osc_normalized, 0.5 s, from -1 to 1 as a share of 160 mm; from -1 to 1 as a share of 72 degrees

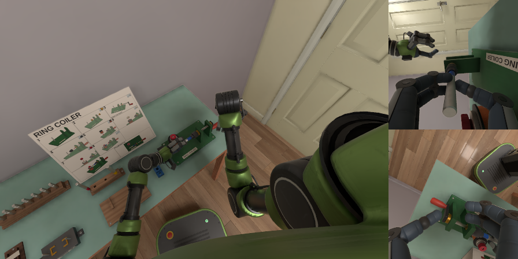R 473 -289 155, 0 0 -100, -82 57 0, 37, tips 0 -27 129, 12 27 131, -12 27 131. L 473 -105 91, 30 -95 0, 17 6 -98, 2, tips 0 10 129, 12 -10 130, -12 -8 130. Base. Camera 99 -23 792, 51 -17 -84, -32 -95 0

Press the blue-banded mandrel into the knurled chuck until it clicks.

[0.000, 0.000, 0.000, 0.000, 0.000, 0.000, 0.40, 0.000, 0.000, 0.000, 0.000, 0.000, 0.000, 0.000, 0.000, 0.000, 0.000, 0.000, 0.000, 0.000, 0.000, 0.000, 0.85, 0.000, 0.057, 0.017, 0.000, -0.051, 0.014, 0.000, -0.044, 0.008, 0.000, 0.000, 0.000]
